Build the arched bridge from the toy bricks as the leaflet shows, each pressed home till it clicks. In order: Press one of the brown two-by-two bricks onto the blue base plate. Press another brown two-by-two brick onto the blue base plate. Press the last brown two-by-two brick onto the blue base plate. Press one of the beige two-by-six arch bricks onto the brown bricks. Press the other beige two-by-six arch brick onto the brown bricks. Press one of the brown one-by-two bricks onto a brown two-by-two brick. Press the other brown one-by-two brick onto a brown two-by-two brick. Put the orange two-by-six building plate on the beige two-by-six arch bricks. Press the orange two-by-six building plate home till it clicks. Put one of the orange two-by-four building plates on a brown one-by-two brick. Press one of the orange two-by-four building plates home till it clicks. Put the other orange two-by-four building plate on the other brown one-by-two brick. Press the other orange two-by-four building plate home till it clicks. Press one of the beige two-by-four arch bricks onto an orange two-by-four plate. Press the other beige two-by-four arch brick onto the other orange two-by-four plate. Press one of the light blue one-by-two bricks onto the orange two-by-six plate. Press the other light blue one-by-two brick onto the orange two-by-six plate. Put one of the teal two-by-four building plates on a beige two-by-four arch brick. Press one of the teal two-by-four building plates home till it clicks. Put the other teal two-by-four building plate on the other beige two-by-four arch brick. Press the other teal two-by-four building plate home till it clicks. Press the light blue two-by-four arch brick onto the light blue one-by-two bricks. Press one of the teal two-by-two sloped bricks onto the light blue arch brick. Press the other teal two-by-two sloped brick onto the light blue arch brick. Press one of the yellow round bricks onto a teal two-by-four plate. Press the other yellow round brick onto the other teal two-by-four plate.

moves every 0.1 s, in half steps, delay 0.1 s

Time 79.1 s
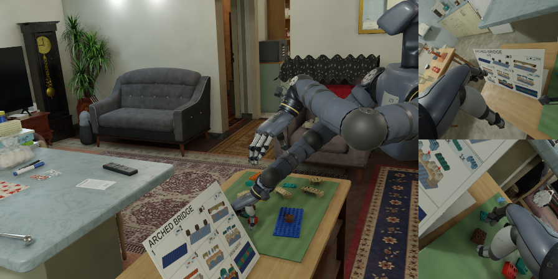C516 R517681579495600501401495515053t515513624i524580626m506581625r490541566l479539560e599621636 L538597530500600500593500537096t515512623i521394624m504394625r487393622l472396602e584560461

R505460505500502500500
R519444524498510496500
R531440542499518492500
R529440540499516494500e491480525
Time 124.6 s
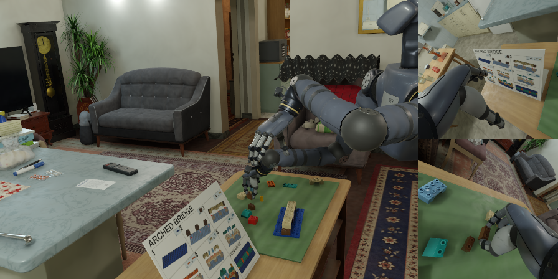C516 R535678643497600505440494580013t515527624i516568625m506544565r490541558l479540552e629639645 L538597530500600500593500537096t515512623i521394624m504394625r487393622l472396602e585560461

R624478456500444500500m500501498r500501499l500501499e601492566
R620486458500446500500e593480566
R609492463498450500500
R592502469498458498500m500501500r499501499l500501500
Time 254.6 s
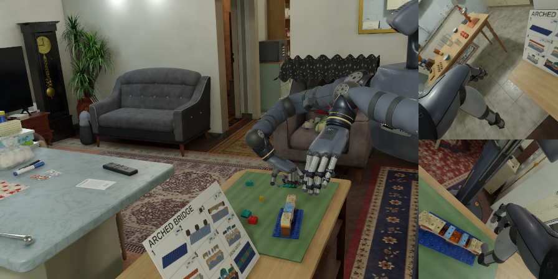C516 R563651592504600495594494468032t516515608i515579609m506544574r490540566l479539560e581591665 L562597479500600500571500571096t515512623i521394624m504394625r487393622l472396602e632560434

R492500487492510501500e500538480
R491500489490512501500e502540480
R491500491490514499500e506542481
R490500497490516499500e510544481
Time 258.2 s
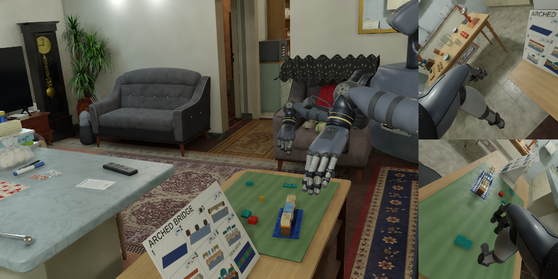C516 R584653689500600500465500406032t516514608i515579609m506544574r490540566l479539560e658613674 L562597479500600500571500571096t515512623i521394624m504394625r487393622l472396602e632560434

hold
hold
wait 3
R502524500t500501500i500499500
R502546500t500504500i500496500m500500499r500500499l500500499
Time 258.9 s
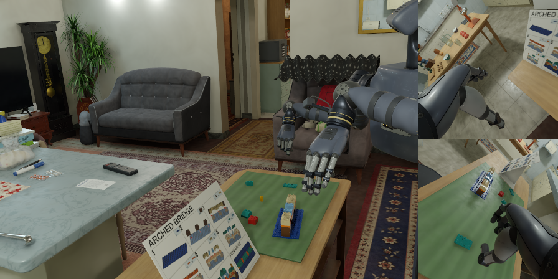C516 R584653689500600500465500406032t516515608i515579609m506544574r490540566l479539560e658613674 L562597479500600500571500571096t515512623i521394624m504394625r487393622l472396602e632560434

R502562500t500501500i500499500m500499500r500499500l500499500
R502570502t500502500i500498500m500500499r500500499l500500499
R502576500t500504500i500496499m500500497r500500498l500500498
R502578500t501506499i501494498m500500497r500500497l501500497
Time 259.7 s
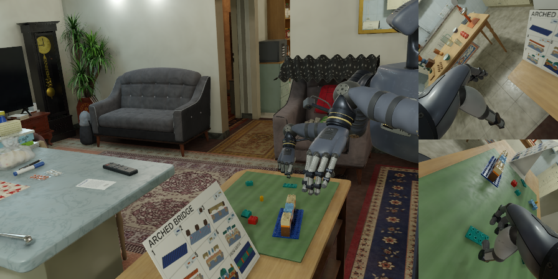C516 R584683689500600500465500406025t516519607i516575607m506544573r490540564l479539558e654620670 L562597479500600500571500571096t515512623i521394624m504394625r487393622l472396602e632560434

R502526500r500500501
hold
hold
hold
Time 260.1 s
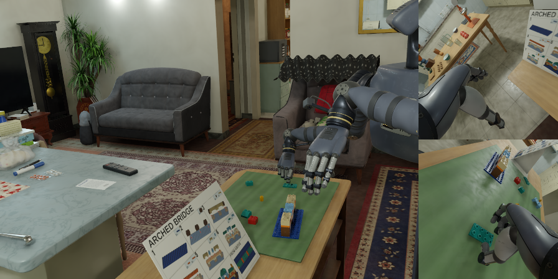C516 R584687689500600500465500406030t516516607i516578607m506544574r490540565l478539559e652621669 L562597479500600500571500571096t515512623i521394624m504394625r487393622l472396602e632560434

R502514500t501503499i501496500
R500526500t501505499i501495500
R500530500t501505500
R500530500t500504500i500495500
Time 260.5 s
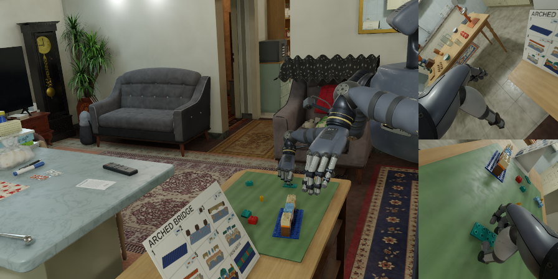C516 R584690689500600500465500406024t517520606i517574607m506544574r490540566l478539559e651622668 L562597479500600500571500571096t515512623i521394624m504394625r487393622l472396602e632560434

R502524500i500495500
R502516500i500495500
R502510500t500501500i500495500
Rt501503500i501495500
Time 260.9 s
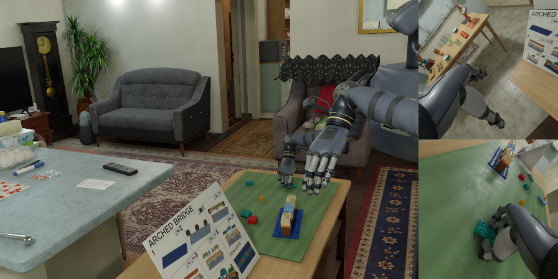C516 R584695689500600500465500406019t516523606i517569607m506544574r490540566l478539559e649623668 L562597479500600500571500571096t515512623i521394624m504394625r487393622l472396602e632560434

Rt501504500
Rt500500499i500500501
Rt500504499i500496499m500500499r500500499l501500499
Rt500508497i501492496m500500497r500500497l501500497
Rt501511497i502489495
Rm500500497r500500497
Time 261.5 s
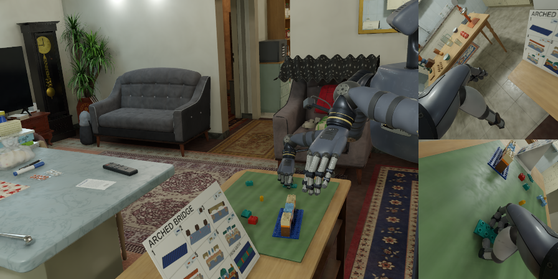C516 R584695689499600500465500406016t517524606i517567607m506544573r490540564l479539558e649623668 L562597479500600500571500571096t515512623i521394624m504394625r487393622l472396602e632560434

R502502498t501512496i502488495m500500497r500500497l501500498
R500492486500490500500m500500497l501501498
R498480468500478500500m500500497r500500497l500501498
R493468445500462500500m500500497r500500497l500500498
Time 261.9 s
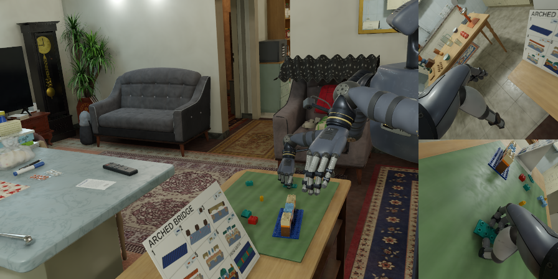C516 R583694688500600500468500405016t517525607i517567607m506544569r490540561l479539555e650623668 L562597479500600500571500571096t515512623i521394624m504394625r487393622l472396602e632560434

R491460426498450500500e484488514
R488454418498444500500m500500497r500501498l500501498
R486454412500438500500
R485454408500436500500
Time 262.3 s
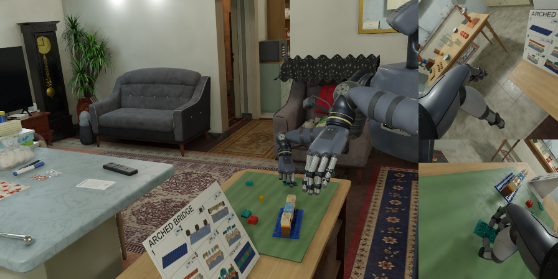C516 R581685673499600500502500400015t517525607i517567607m506544566r491540558l479540553e650621670 L562597479500600500571500571096t515512623i521394624m504394625r487393622l472396602e632560434

R485456408498436500500m500501498r499501499l500501499e438474531
R485460408498436500500e420456543
R487466408498438500500e405458533
R487474406498438500500r500502499e393466519
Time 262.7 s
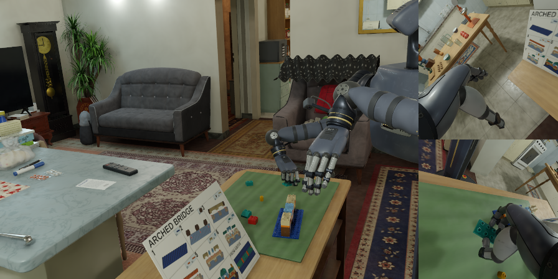C516 R577675652499600501548501412016t517525607i517567607m506545563r490541557l478541552e641615676 L562597479500600500570500571096t515512623i521394624m504394625r487393622l472396602e632560434

R489484408498438500500e383478502
R490494416498440500500e387496484
R489502424498446500500e393508469
R489508438498456500500e408514463
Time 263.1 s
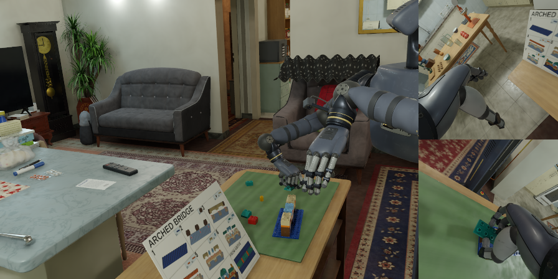C516 R574672632500600500583500444016t517525607i517567607m506545563r490543556l478542551e622609679 L562597479500600500570500571096t515512623i521394624m504394625r487393622l472396602e632560434

R493510455498466500500e428518461
R498510469498478502500e450520466
R500510482500488502500e465518472
R501506494500494500500
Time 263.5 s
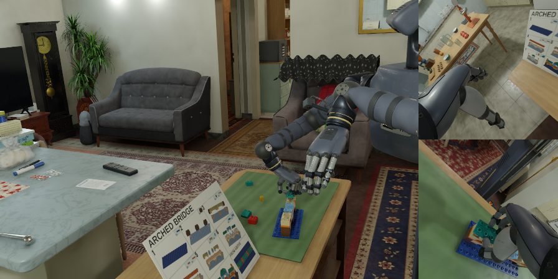C516 R572674621500600500595500468016t517525607i517567607m506545563r490543556l478542551e609609674 L562597479500600500571500571096t515512623i521394624m504394625r487393622l472396602e632560434

R502502500
hold
hold
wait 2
R504502502
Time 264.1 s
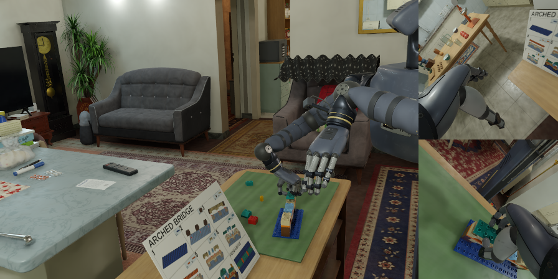C516 R572674620500600500596500471016t517525607i517567607m506545563r490543556l478542551e608610673 L562597479500600500571500571096t515512623i521394624m504394625r487393622l472396602e632560434

R506502503
hold
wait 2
R502504502
R502506504500500502500
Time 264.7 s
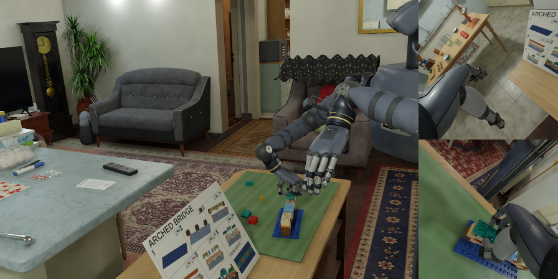C516 R572674620500600500596500470016t517525607i517567607m506545563r490543556l478542551e608610674 L562597479500600500570500571096t515512623i521394624m504394625r487393622l472396602e632560434

R504506502
R504506502
R504508502
R504510502t499512495
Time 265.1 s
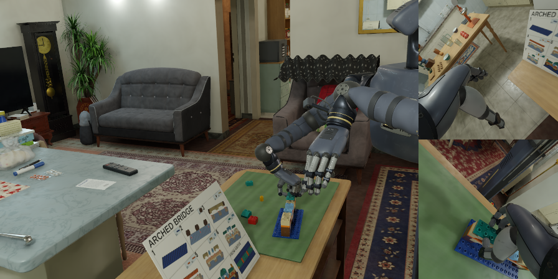C516 R572675620500600499596500471016t517525607i517567607m506545563r490543556l478542551e608610673 L562597479500600500571500571096t515512623i521394624m504394625r487393622l472396602e632560434

hold
hold
R504500500
hold
hold
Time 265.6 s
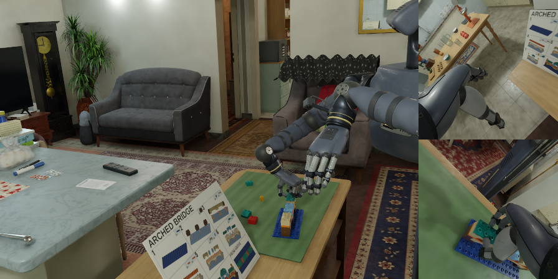C516 R572676620499600499596500470016t517525607i517567607m506545563r490543556l478542551e608610673 L562597479500600500571500571096t515512623i521394624m504394625r487393622l472396602e632560434

hold
Rt500510496i502489496
R502502502t500504498i501495498
R502504502t500499500i500501500
Rt500498500i500502500
Rt499496501i499503500
Rt499495501i499504500
Rt499496500i499506500m500499504r500500503l500499501
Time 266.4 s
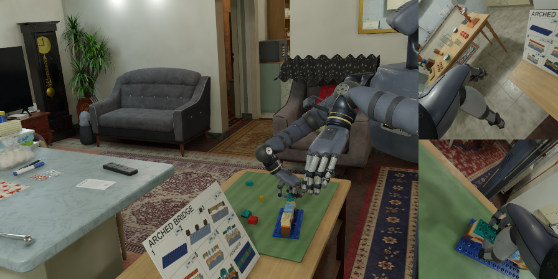C516 R572676620500600499596500471020t517522607i517570608m506545563r490543556l478542551e608610673 L562597479500600500571500571096t515512623i521394624m504394625r487393622l472396602e632560434

Rt500498499i500504500m500498507r500499504l500498505
Ri500502500m500498508r500497505l500499504
Rm500500506r500498505l500499503
Rm500501504r500500504l500500502
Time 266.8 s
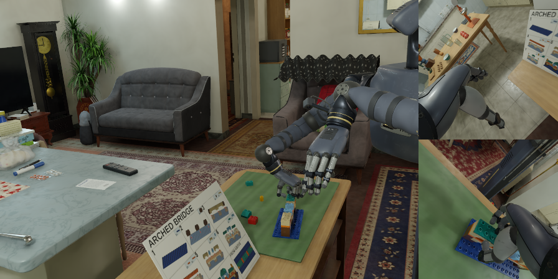C516 R572676620500600499596500471024t516519607i517574608m506543570r490541561l478540555e608610673 L562597479500600500571500571096t515512623i521394624m504394625r487393622l472396602e632560434

Rm500501503r500501503
R504500502r500500502l501500502
Rr500500502
R504498502l500500502
R504492502r500499501l500500502
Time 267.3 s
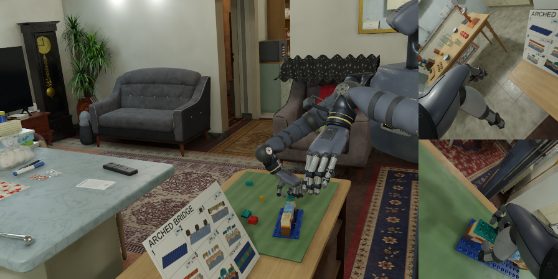C516 R572676620499600499596500471025t516519607i517574608m506544574r490541565l479540558e608610673 L562597479500600500571500571096t515512623i521394624m504394625r487393622l472396602e632560434

R504484502r500499501
R498482504l501499501
R489486507498500500500e473502487
R475494509e462498481
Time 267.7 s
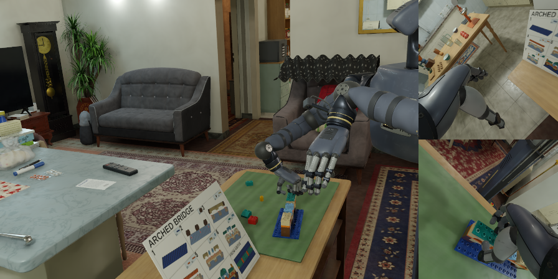C516 R571673620499600500596500471025t516519607i517574608m506544574r490540566l479539560e608609674 L562597479500600500571500571096t515512623i521394624m504394625r487393622l472396602e632560434

R464502514500500500500e461508473
R473510511e469518470
R491520505
R502536502
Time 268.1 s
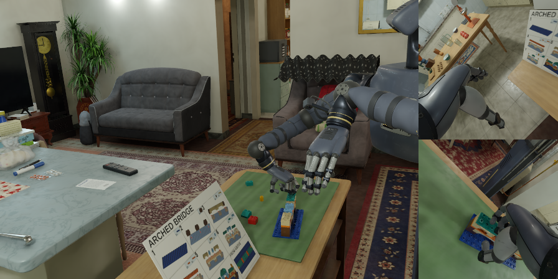C516 R565673622500600499596500471025t516519607i517574608m506544574r490540566l479539560e603607673 L562597479500600500571500571096t515512623i521394624m504394625r487393622l472396602e632559434

R506556503
R503554504
R499542508i499502508
R497518508i498504510
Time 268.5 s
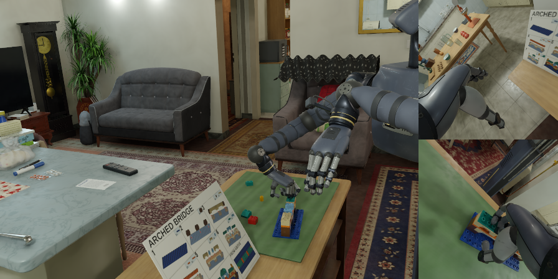C516 R565677621501600498596498471023t516519607i518572600m506544574r490540566l479539560e603610671 L563596479499600500570500571096t515512623i521394624m504394625r487393622l472396602e632559434

R497492508i498504511
R499478508i498504510
R503474504i499504507
R506480501i499502502
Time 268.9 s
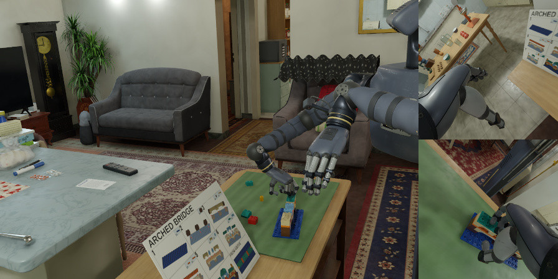C516 R564674622501600498596499471025t516519607i516575610m506544574r490540566l479539560e603608672 L562597479500600500571500571096t515512623i521394624m504394625r487393622l472396602e632560434

Ri501498497
Ri501497496
hold
Rt500499500i500502498
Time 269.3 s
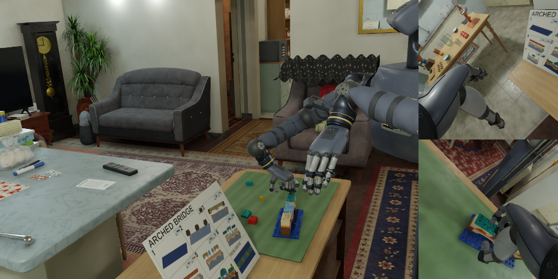C516 R565671622500600499596500471025t516519607i516575609m506544574r490540566l479539560e603606673 L562597479500600500571500571096t515512623i521394624m504394625r487393622l472396602e632559434

R496500498500510500500t500497500i500504499
R485498490500522500500
R470500482500538500500
R456502477500552502500
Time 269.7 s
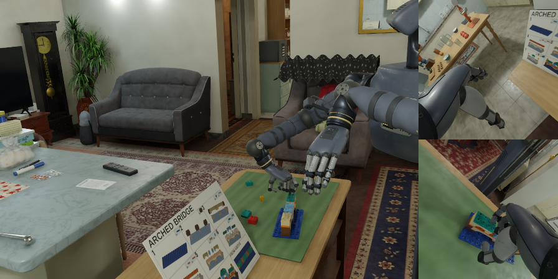C516 R563671621500600499593500464029t516517607i516578607m506544574r490540566l479539560e603607672 L562597479500600500571500571096t515512623i521394624m504394625r487393622l472396602e632559434

R447504471500562502500
R443504469500568500500
R444508467500570500500
R444512467500572502500
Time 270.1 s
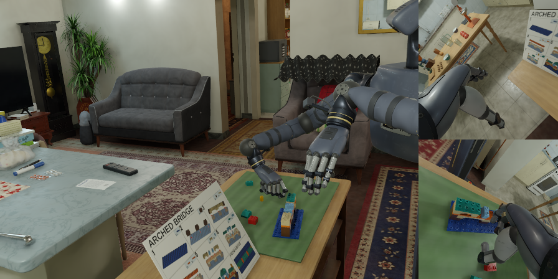C516 R551671615500600500568500427029t516517607i516578607m506544574r490540566l479539560e602612669 L562597479500600500571500571096t515512623i521394624m504394625r487393622l472396602e632559434

R444514467500572502500
R444516467500570502500
R442518467500570502500
R442520465500572502500
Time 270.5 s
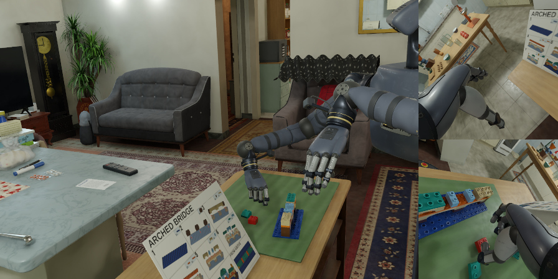C516 R538674607500600500521500402029t516517607i516578607m506544574r490540566l479539560e602617665 L562597479500600500571500571096t515512623i521394624m504394625r487393622l472396602e632559434

R442520465500572502500
R442520467500570502500
R442520467502570502500
R442520465502572502500
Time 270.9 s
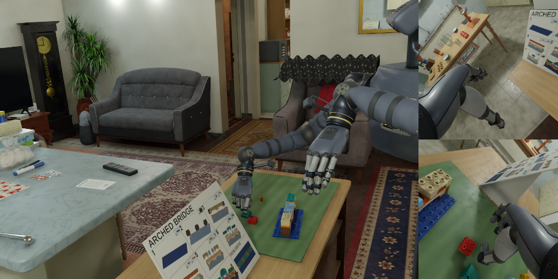C516 R524678600501600500468500405029t516517607i516578607m506544574r490540566l479539560e602623659 L562597479500600500571500571096t515512623i521394624m504394625r487393622l472396602e632559434

R442520465500572502500
R442520465500570504500
R446520467502566502500
R449518470502562502500
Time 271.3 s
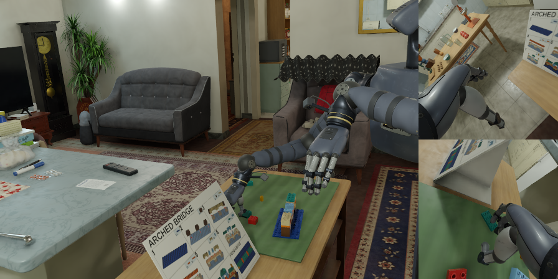C516 R511683592501600499424500435029t516517607i516578607m506544574r490540566l479539560e601630647 L562597479500600500571500571096t515512623i521394624m504394625r487393622l472396602e632559434

R457514473502552502500
R468512480502542502500
R479510487502528502500
R489508493502516502500
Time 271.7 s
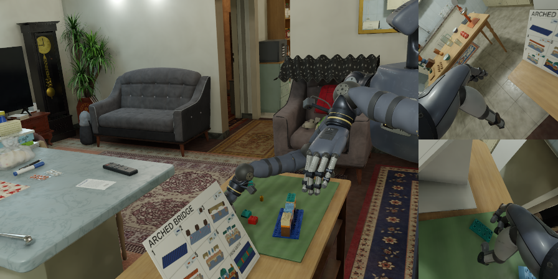C516 R500686586501600499404501470029t516517607i516578607m506544574r490540566l479539560e598635632 L562597479500600500570500571096t515512623i521394624m504394625r487393622l472396602e632559434

R496504498502508502500
hold
hold
R502512500t500502500i500498500
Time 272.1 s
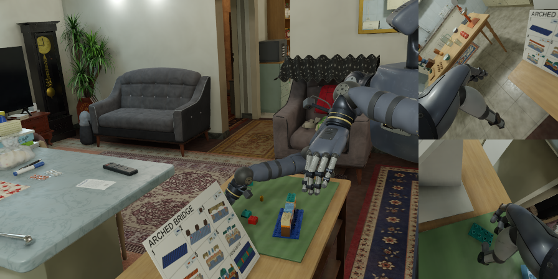C516 R498687585500600500402500478029t516517607i516578607m506544574r490540566l479539560e597635628 L562597479500600500571500571096t515512623i521394624m504394625r487393622l472396602e632559434

R502524500t500505500i500495500
R502530500
R502530502t500504500i500495500
R504524502i500495500
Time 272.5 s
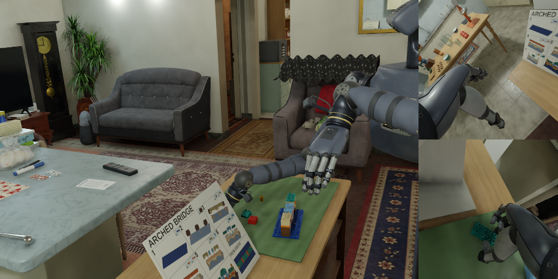C516 R498691585500600500403500478024t516520607i516574607m506544574r490540566l479539560e597636627 L562597479500600500571500571096t515512623i521394624m504394625r487393622l472396602e632559434

R504514500i500495500
R504506500t501501499i501495500
Rt501502500i501495501
Rt501504500i501495500
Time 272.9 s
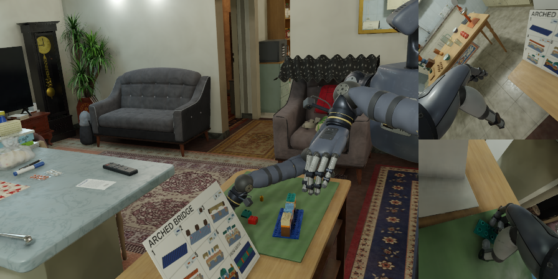C516 R498695585500600500403500478019t516522606i517569607m506544574r490540566l479539560e597636626 L562597479500600500571500571096t515512623i521394624m504394625r487393622l472396602e632559434

Rt500501500i499500500
Rt500503499i500496498m500500499r500500499l500500499
Rt500508497i501492496m500500497r500500497l500500497
Rt501511496i502489495l501500497
Rm500500497r500500497
R506500501t501511496i502487495m500500497r500500497l501501497
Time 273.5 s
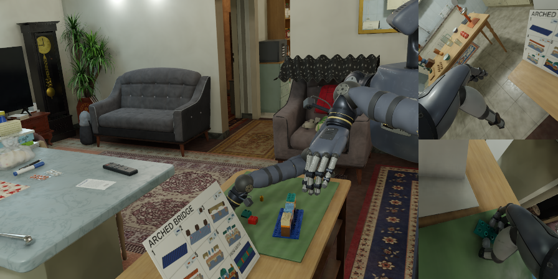C516 R498695585500600500403500478016t517525606i517567607m506544572r490540564l479539557e597636626 L562597479500600500571500571096t515512623i521394624m504394625r487393622l472396602e632559434

R522484501500506500500m500500497r500500497
R544466499500512500500m500500497r500500497l500500498
R571452498500516500500m500500497r500500497l500500498
R593446497500522500500
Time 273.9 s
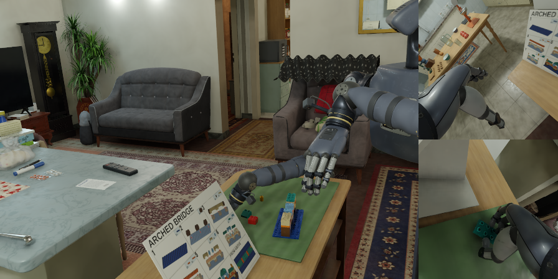C516 R503691585500600500402500482016t518525607i517567608m506544568r490540561l479540555e601638628 L561597479500600500571500571096t515512623i521394624m504394625r487393622l472396602e632559434

R609444495500526500500t500512495m500500497r500501498l500501498
R617444496500528500500
R619450496500530498500
R619460496500530498500m500501498r499501499l500501499
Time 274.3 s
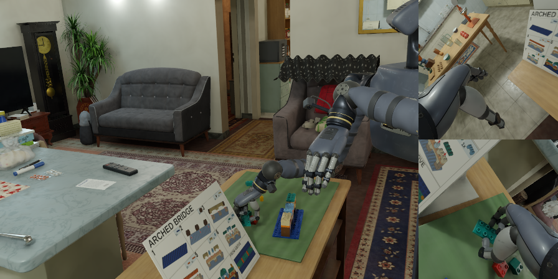C516 R525679584499600500400499500016t518525607i517567608m506544565r491540558l479540552e619644630 L562597479500600500571500571096t515512623i521394624m504394625r487393622l472396602e632559434

R613474495502528498500
R603488496502524498500e545506493
R585502496500520498500r500501499l500501499e530502502
R567512498500516498500e525502495
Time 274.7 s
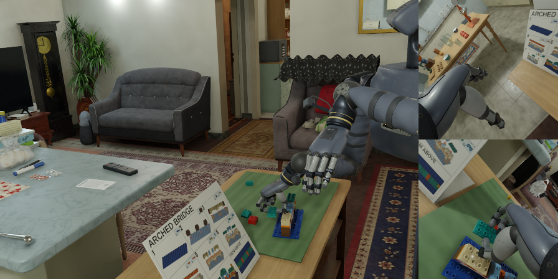C516 R549672583499600500402499521016t518525607i517567608m506545563r490541557l478541552e637646629 L562597479500600500571500571096t515512623i521394624m504394625r487393622l472396602e632560434

R544514499500510500500e509502493
R526512499502506500500r500502499e492502497
R514508500e483502494
hold
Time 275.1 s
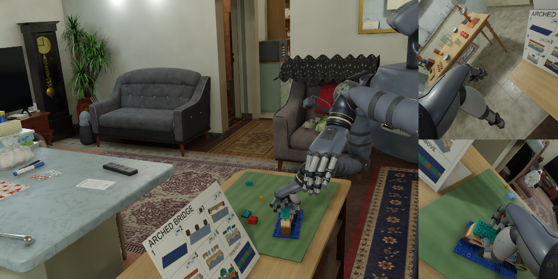C516 R559674583499600500405499530016t518525607i517567608m506545563r490542556l478542551e644645631 L562597479500600500571500571096t515512623i521394624m504394625r487393622l472396602e632560434

R502504502
hold
hold
R500502500498496500500
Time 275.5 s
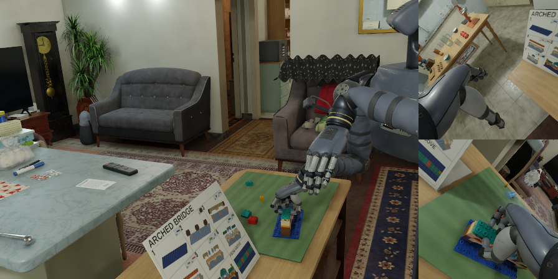C516 R560674583500600501405500530016t518525607i517567608m506545563r490543556l478542551e644645631 L562597479500600500571500571096t515512623i521394624m504394625r487393622l472396602e632560434

R500506500498494500500
R500508502
R502508502
R502508500
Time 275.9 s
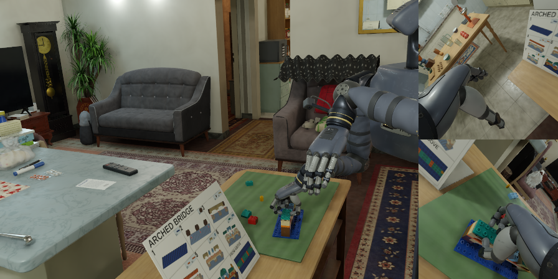C516 R559675583500600500404500528016t518525607i517567608m506545563r490543556l478542551e643645632 L562597479500600500571500571096t515512623i521394624m504394625r487393622l472396602e632560434

R502510500
hold
R504508502
hold
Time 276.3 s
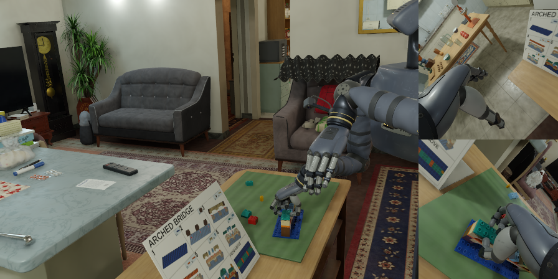C516 R559676583500600500404500528016t517525607i517567608m506545563r490543556l478542551e643645632 L562597479500600500571500571096t515512623i521394624m504394625r487393622l472396602e632560434

hold
R502504502
R502500502
R504500500500502500500
R504500500500504500500
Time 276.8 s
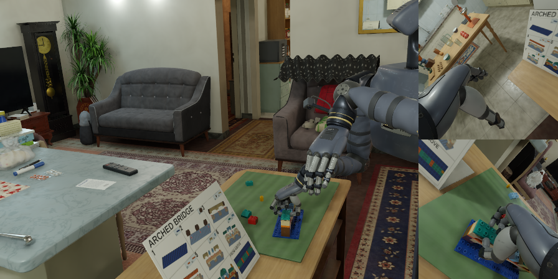C516 R559676583500600500404500527016t517525607i517567608m506545563r490543556l478542551e643645632 L562597479500600500570500571096t515512623i521394624m504394625r487393622l472396602e632560434

hold
R504502500
R504506500
R502510500
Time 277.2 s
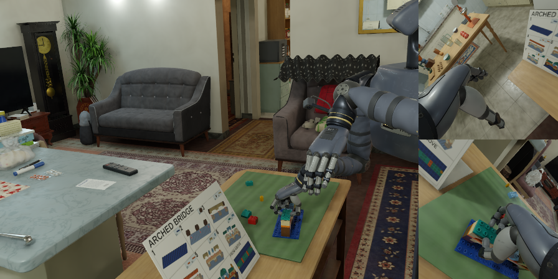C516 R559675583500600500404500529016t517525607i517567608m506545563r490543556l478542551e644645631 L562597479500600500571500571096t515512623i521394624m504394625r487393622l472396602e632560434

hold
hold
hold
Rt500509496i502490496
R504504502t500503499i501497499
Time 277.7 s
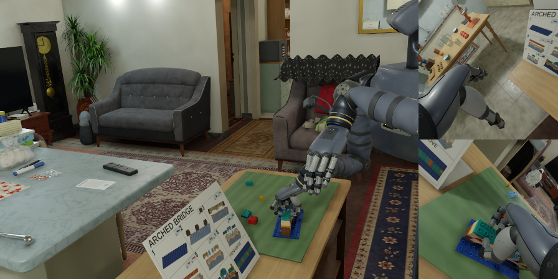C516 R560676583500600500404500529016t517525607i517567608m506545563r490543556l478542551e644645631 L562597479500600500571500571096t515512623i521394624m504394625r487393622l472396602e632560434

Rt500499500i500501500
R502504500t499497500i499502500
R502502500t499496500i499503500
R502498500t499495500i499504500
R502490502i500506500m500499505r500498504l500498504
R504484500m500498507r500499503l500499503
